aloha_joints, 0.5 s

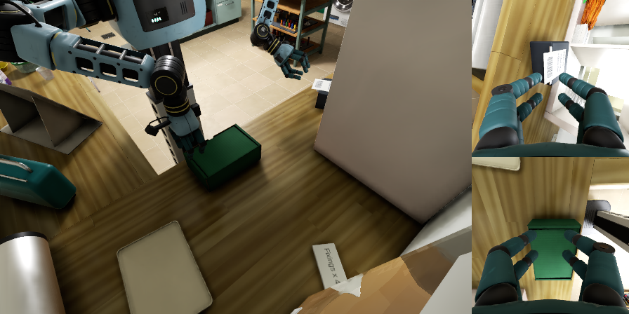R joints 105 42 -119 100 -82 69 55, 479 -185 167, 0 0 -100, -100 1 0, 40, tips 19 -28 131, 19 28 131, -19 28 131, -19 -28 131. L joints 8 91 -62 138 -17 -72 -61, 382 395 126, 74 39 -55, 49 25 84, 24, tips 19 20 131, 19 -20 131, -19 -20 131, -19 21 131. Torso joints 883. Base. Camera 942 -342 656, -54 36 -76, 61 79 -6
[0.140, 1.596, -1.090, 2.412, -0.298, -1.257, -1.058, 0.22, 0.019, 0.020, 0.131, 0.019, -0.020, 0.131, -0.019, -0.020, 0.131, -0.019, 0.021, 0.131, 1.825, 0.733, -2.081, 1.753, -1.436, 1.206, 0.954, 0.35, 0.019, -0.028, 0.131, 0.019, 0.028, 0.131, -0.019, 0.028, 0.131, -0.019, -0.028, 0.131, 0.883, 0.000, 0.000, 0.000]

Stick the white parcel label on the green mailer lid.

[0.113, 1.470, -1.114, 2.204, -0.439, -1.194, -1.001, 0.22, 0.019, 0.020, 0.131, 0.019, -0.021, 0.132, -0.019, -0.020, 0.131, -0.019, 0.021, 0.131, 1.825, 0.733, -2.082, 1.753, -1.436, 1.206, 0.954, 0.35, 0.019, -0.027, 0.131, 0.019, 0.028, 0.131, -0.019, 0.028, 0.131, -0.019, -0.028, 0.132, 0.883, 0.000, 0.000, 0.000]
